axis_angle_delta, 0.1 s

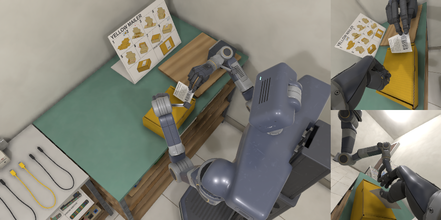R 411 -187 956, 13 72 -68, 14 67 73, 8, tips 15 28 124, 24 51 125, 6 53 125, -10 40 66, -21 39 59. L 462 -34 923, 0 0 -100, -61 79 0, 0, tips 13 -40 122, 22 -49 125, 4 -50 125, -12 -51 122, -27 -53 109. Base. Camera 47 529 2039, 31 -43 -85, -81 -59 0

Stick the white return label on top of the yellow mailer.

right position: 0.7 2.9 -1.1; rotation: 0.60 -0.08 0.79 8.2; gripper: 0.4; thumb: 0.0 0.6 -0.1; index: -0.1 -0.1 0.0; middle: 0.0 0.0 -0.1; ring: 0.0 0.0 -0.1; little: 0.0 0.0 0.0
left position: 0.9 1.0 0.5; rotation: 0.01 0.02 -1.00 4.5; thumb: 0.1 -0.1 0.0; index: 0.0 -0.3 0.1; middle: 0.0 0.0 0.0; ring: 0.0 0.0 0.0; little: 0.0 -0.1 0.0
base: 0.0 0.0 0.0
